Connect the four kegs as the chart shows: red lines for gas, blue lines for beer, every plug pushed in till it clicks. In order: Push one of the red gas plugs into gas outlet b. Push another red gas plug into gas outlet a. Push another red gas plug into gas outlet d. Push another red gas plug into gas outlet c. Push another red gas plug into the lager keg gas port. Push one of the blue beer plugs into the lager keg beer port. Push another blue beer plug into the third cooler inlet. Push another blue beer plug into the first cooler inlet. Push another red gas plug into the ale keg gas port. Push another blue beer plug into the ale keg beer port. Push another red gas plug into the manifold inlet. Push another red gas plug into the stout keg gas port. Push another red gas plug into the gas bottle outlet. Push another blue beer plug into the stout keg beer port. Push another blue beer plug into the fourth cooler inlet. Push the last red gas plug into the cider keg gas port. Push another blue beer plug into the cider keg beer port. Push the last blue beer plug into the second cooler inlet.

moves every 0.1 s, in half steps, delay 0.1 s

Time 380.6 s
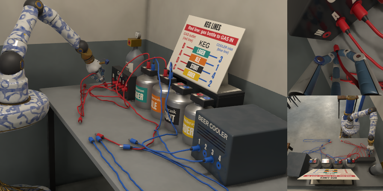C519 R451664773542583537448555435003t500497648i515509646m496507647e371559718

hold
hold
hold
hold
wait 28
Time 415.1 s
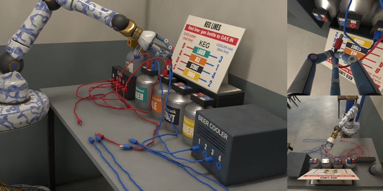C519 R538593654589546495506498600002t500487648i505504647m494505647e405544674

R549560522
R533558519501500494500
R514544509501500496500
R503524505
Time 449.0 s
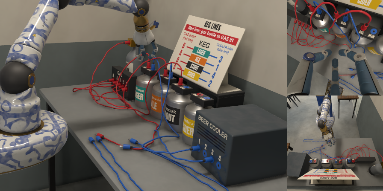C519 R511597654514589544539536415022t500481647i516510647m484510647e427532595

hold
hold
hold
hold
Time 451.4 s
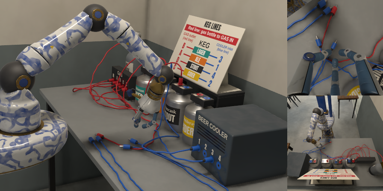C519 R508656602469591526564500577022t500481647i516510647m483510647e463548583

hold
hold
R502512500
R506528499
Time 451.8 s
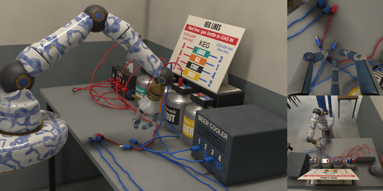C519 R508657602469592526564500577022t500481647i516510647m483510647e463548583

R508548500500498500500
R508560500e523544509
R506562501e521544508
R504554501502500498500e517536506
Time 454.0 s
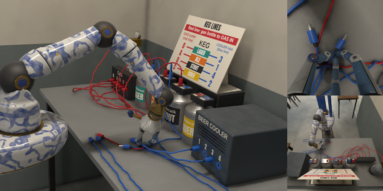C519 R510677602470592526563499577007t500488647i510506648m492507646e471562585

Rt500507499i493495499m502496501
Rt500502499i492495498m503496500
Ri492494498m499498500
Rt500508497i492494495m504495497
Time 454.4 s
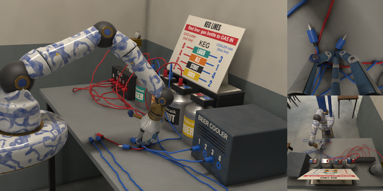C519 R510677602469592526563500577003t500488648i508505649m494506647e471562585

Rt500511495i488492492m507493495
Rt500514494i485490489m511491493
R497508504i486490490
R497500504
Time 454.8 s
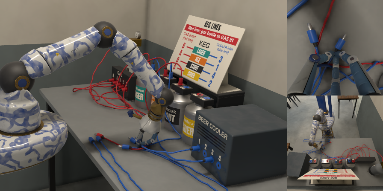C519 R510677602469592526563500577001t500490648i506505648m495506647e471563585

R497490504
R500466500
R503444496t500511495i488491492m509492494
R507430493t500508496i491493494m505494496
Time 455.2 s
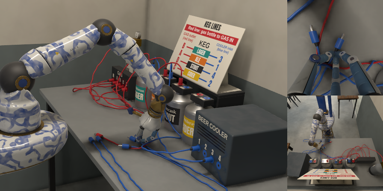C519 R510672602469592526563500577001t500490648i506505648m495506647e470560585

R510428492t500507497i492494495m504494497
R510444492
R507464493t500509496i491493494m506493496
R503484496i490493493m507493495e495496503
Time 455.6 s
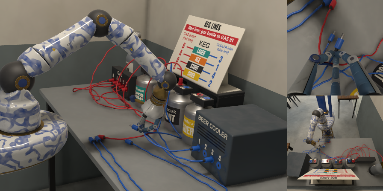C519 R512659600469592526563499577002t500489648i506505649m494506647e467552582

R500494498t500511495i488492493m508492495
Ri487491492m509492494
Rt500512494i486491491m510491493
Rt500513493i486490490m511491492
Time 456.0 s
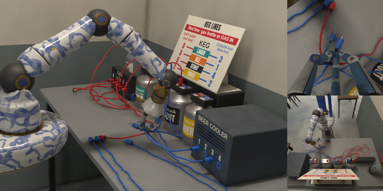C519 R512658600469591526564500577001t500490648i506505649m495506647e466552583

hold
hold
hold
R496498509
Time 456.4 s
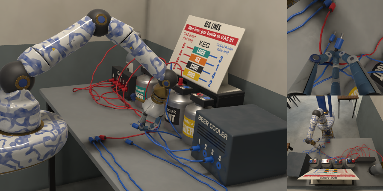C519 R512658600469591526563500577000t500490648i505505648m495506647e466552582

R488498520
R476498538500504500500
R467498553500506500500
R459498563500506500500
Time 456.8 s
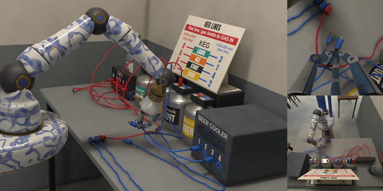C519 R509658606469592526565500576000t500490648i505505648m495506647e464551584

R456500569500508500500t500511495i488492492m509492494
R453500570500510500500t500508496i491494494m506494496e463490531
R454500568500510500500i492494495m505495497e463492531
R460502559502510500500
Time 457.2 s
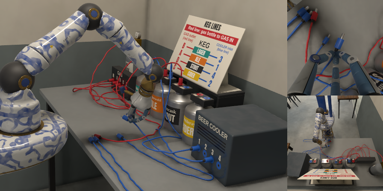C519 R499658620471592528569500572001t500490648i506505648m495506647e457548590

R466502548502508500500
R475502532500506500500
R483500521
R494500509
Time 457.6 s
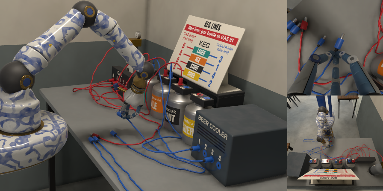C519 R493659629473592529573500569001t500490648i506505648m495506647e452546594

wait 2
R500498500
R500500500
R500506500
R500514500
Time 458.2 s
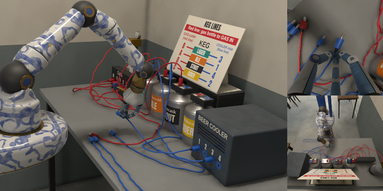C519 R493659630473592530573500568001t500490648i506505648m495506647e452546594

R500528500
R500540500
R500550500500502500500
R500552500
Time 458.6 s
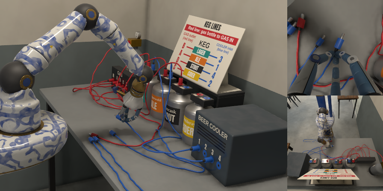C519 R493664630473592529573500568001t500490648i506505648m495506647e454550595

R500546498m505494496e514532511
R500538500t500509496i490493494m506493496e510528510
R500526500t500508496i492494495m505495497e507518507
R500516500
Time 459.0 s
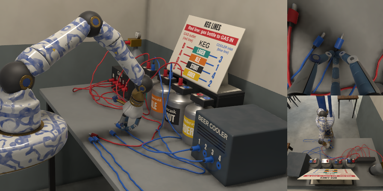C519 R493674630472591530573500568001t500490648i506505648m495506647e457556597

R500508500
hold
hold
hold
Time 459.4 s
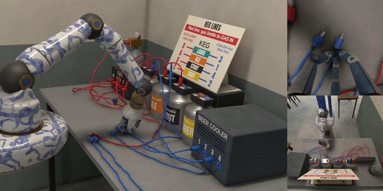C519 R493676630473592530574500568001t500489648i506504648m495506647e457558598

hold
hold
R498500498
hold
hold
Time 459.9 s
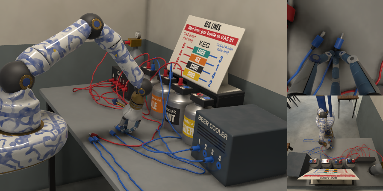C519 R493676630473592530574500568001t500489648i506504648m495506647e457558598

hold
Rt500507496i494495495m503495497
Rt500501498i500499497m498499499
Rt500494498i508504498m491503499
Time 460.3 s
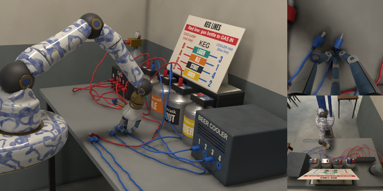C519 R492676630473592530574500568002t500489648i506504648m495506647e457557598

Rt500492499i510505499m489504500
Rt500492499m488504501
Rt500496500m493503501
Rt500499500
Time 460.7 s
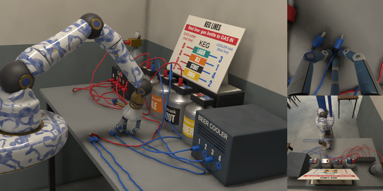C519 R492676630473592530574500568019t500481646i515509646m486508645e457557598

Rm496502502
R500496500
R500484500500498500500m496502502
R500464500m496501502
R500440500m500500501
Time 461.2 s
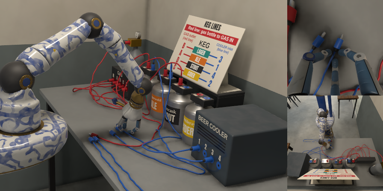C519 R492675630473592530573500568023t500480647i516509647m483510647e457557597

R500430500m502499500
R500432500m502499499
R500446500
R500462500
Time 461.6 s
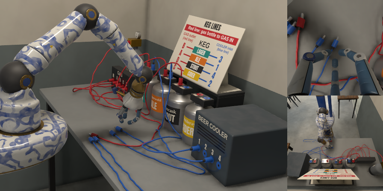C519 R493662630473592530573499568023t500480647i516509647m483510647e453548595

R500478500
hold
hold
hold
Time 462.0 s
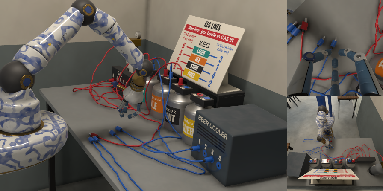C519 R492656630473592530573500568022t500480647i516509647m483509647e451545593

R500516500500498500500
R500534502e507524514
R497554504500496500500
R497568504498494500500
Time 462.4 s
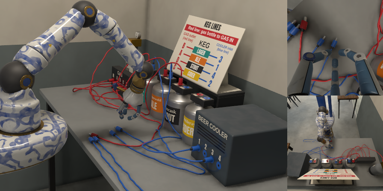C519 R492659630472592529572500569022t500480647i516509647m483509647e452547594

R500564502
R500550500
R500534498
R500526500
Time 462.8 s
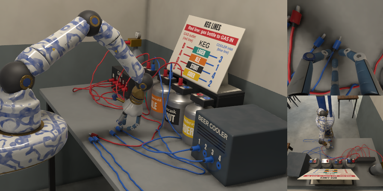C519 R492672631471592527570501571022t500480647i516509647m483509647e456556597

R500516502
R500510500
hold
hold
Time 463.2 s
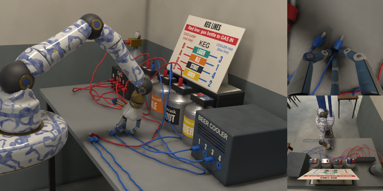C519 R492676630472592528570500571021t500480647i516509647m485509645e457558598

hold
Rt500502500i498499500m498500502
Rt500505500i496498500m501499502
Ri496498500
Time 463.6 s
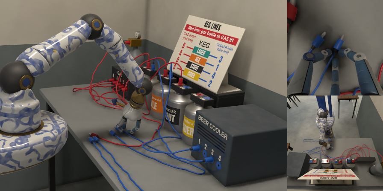C519 R492677630472592528571500571020t500481647i516509647m486509645e457558598

R498502500t500505500i495498500m502498501
Rt500505500i495497500m502498501
Rt500505500i495497500m502498501
Rt500505500i495497500m502498501
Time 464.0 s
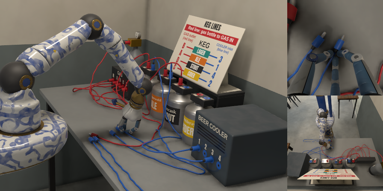C519 R492677630472592528571500571009t500487647i511507647m490507646e457558598

Rt500506499i495496499m503497500
Rt500502499i494496499m500499500
Ri494495499
Ri493495498
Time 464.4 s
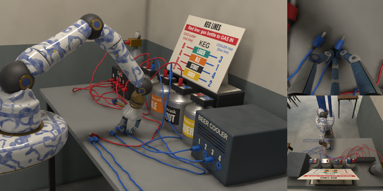C519 R492676630472592528571500571006t500488648i508506648m491506647e457558598

Rt500504498
Rt500508497i493495496m505496498
Rt500511495i489493492m509494495
Rt500513494i487491490m511493493
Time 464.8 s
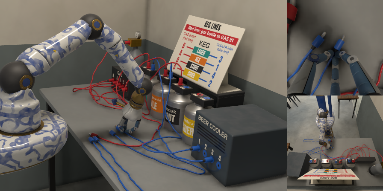C519 R492677630472592528571500571005t500487648i506505649m491506646e457558598

R500492500
R500482500t500511495i491491494m509494495
R500462498t500508496i494493496m505496497
R503446496t500507497i495494497m504497498e481466494
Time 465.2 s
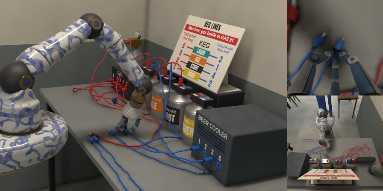C519 R492675630472592528571500571002t500488648i503505647m493505646e457557597

R506432493e478460489
R508428491i495494496m505496497e480460486
R508440491t500509496i493493495m506495496
R507460493t500510495i492493494m508495495
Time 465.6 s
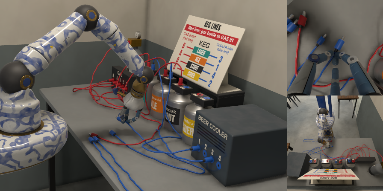C519 R493662629472592528571500571003t500487648i503505647m492506647e453549595

R505482497t500509496i493493495m507495496
Rt500508496i495494496m505496497
hold
hold
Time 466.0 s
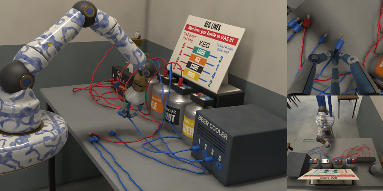C519 R494657628472592528571500571003t500487648i503505647m492506646e452546594

hold
R500486500
R500466500500498500500
R500438502503490496500t500508497
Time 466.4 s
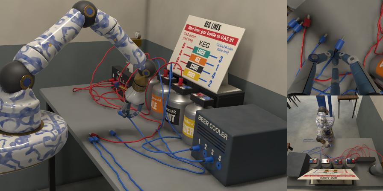C519 R494656628472592528571500571003t500487648i504505647m492506646e452546593

R501414504507478493500
R505396507511466486500e469452471
R513388509515458476500t500508496e464448468
R521386508520452461500t500509495i494493495m507496496e455440458
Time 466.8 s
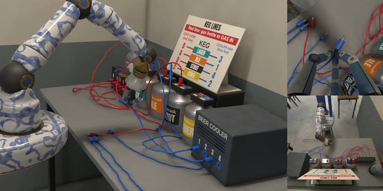C519 R495639629473592528559493580003t500488648i503505647m492505646e447537589

R529390506520450449500t500508496i495494496m505496497
R540398506518452440500t500509496i494493496m506496497
R549408508515454434500t500510495i492493495m507495496
R556420507512458431500t500511495i491492494m509495495
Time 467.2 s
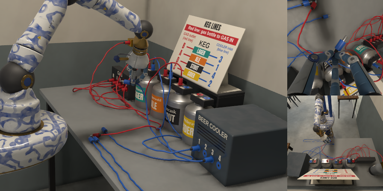C519 R502617631494593535521467592003t500487648i503505647m492505646e437525579

R560430506508462430500t500512494i490492493m510495494
R567438510502466429500t500513494i490491493m510496494
R573446513497470426500t500509496
R582456519493476425500
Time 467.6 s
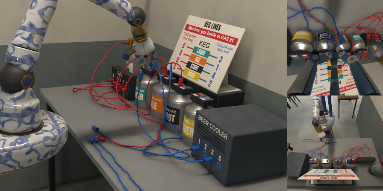C519 R515601633528586544475462589000t500492646i503503646m492502645e430518570

R589466522490482427500i489492493
R596484532490488429500
R600502541493494433500m511496494
R597524544501504445500
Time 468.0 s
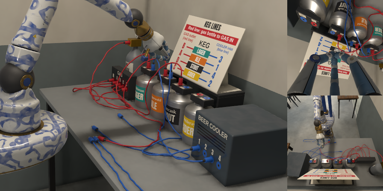C519 R532593637557568546449485585000t500492647i503503647m492502645e433519571

R589544543508512459500t500503498i496496497m504500499e585560532
R565560533509512473500m503500499e576560530
R538568522507508485500t500503498i497496497
R516556509
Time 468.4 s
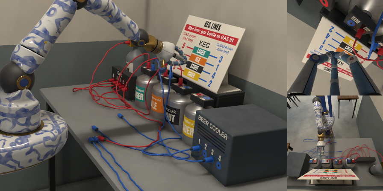C519 R553600647579543543450504587000t500491647i504503647m492502646e448530577

R505540503
R500520498
hold
hold
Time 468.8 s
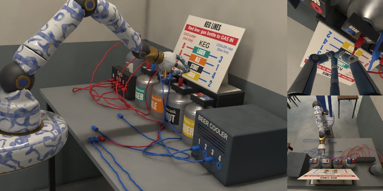C519 R555608648581540543452504587000t500491647i504503646m492502646e453535579

hold
R495486503502500502500t500502499i498497498m502501499
R487466504505502507500t500497499i504501499m497503499
R472438507511504518500t500492500i511505500m492506501
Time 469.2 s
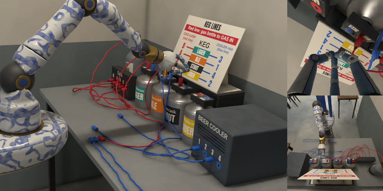C519 R555607648580541543452503588000t500491647i504504646m491502646e453535579

R459418510515506527500t500490500i513506500m491507501
R450416514518506532500i510505501
R447422518520506535500t500497500m497503500
R443428519519508537500
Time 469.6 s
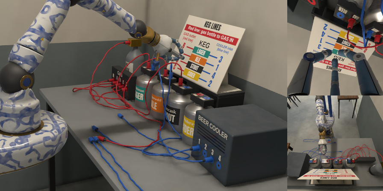C519 R546591650573551545456484589022t500481646i516509646m483509646e440527580

R423434525520514545500
R402444529522520553500i499500500m501500500
R387476532522526562500
R385514532521530567500
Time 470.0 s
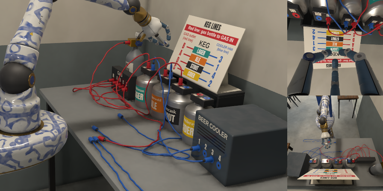C519 R531580655561563547472461588023t500481646i517509647m483510646e421526588

R396552532519532569500
R411580529515534568500
R426600524510536569500
R439614520507538569500
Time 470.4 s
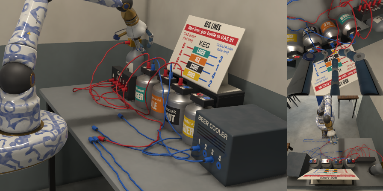C519 R506591662534582546521446581022t500481646i516509646m484510646e415527591

R454620515501538566500
R463626513498538563500e545560552
R469630510494538560500e549570553
R474632509491536555500e552574547
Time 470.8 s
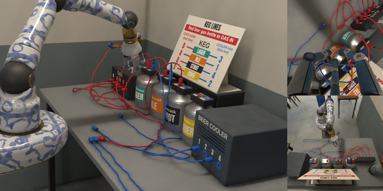C519 R496616665506591541564465568022t500481646i516509646m484510646e422536600

R480630506491532547500e553578541
R483628505490528541500e550580537
R487614504490520529500
R491596502494512519500
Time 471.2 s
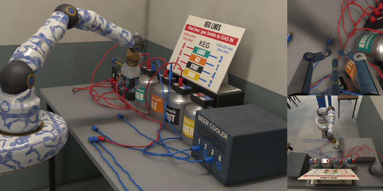C519 R491643667485593535585494553022t500481646i516509646m484510646e432552610

R494566499498506510500
R498540498
R500516500
hold
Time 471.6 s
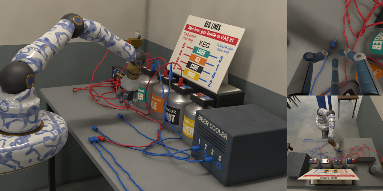C519 R490656667480592534587500550022t500481646i516509646m484510646e437561612

hold
hold
R500512498
R500530500
R500550500502500500500
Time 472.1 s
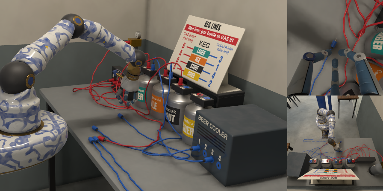C519 R490657667481592534587500550022t500481646i516509646m484510646e438562613

R500564500504498501500e514540511
R502566498
R502558500
R500544500
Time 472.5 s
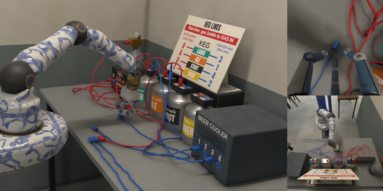C519 R490669667479592535586500551022t500481646i516509646m484510646e440569614

R500534500
R500524500
R500518500
R498516500
